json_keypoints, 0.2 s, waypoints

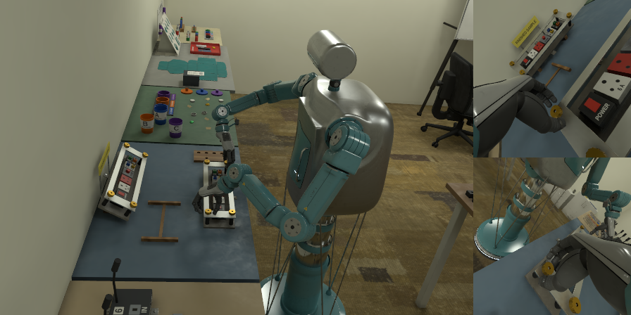R 364 -305 69, 0 0 -100, -26 97 0, 38, tips 15 20 124, 24 73 125, 7 73 126. L 455 63 70, 0 0 -100, -97 26 0, 37, tips 15 -21 125, 21 -73 126, 4 -73 125. Base. Camera 526 1341 1023, -11 -87 -49, -99 7 9
{"right": {"points": [364.2, -304.6, 189.1, 371.6, -333.1, 69.3, 356.8, -277.3, 69.0], "thumb": [14.7, 20.4, 124.4], "index": [24.1, 73.4, 125.0], "middle": [6.5, 72.7, 125.5]}, "left": {"points": [455.2, 63.2, 189.8, 427.8, 70.0, 69.7, 483.0, 55.2, 69.9], "thumb": [15.0, -21.0, 124.8], "index": [21.5, -73.3, 125.7], "middle": [4.3, -73.1, 125.4]}, "base": [0.0, 0.0, 0.000]}

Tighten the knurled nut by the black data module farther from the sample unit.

{"right": {"thumb": [14.6, 20.5, 124.4], "middle": [6.5, 71.9, 125.5]}, "left": {"points": [455.2, 62.6, 190.0, 427.9, 69.4, 69.9, 482.9, 54.7, 70.1], "thumb": [14.8, -21.1, 124.9], "index": [21.3, -73.9, 125.1], "middle": [4.4, -73.5, 125.3]}, "base": [0.0, 0.1, 0.000]}
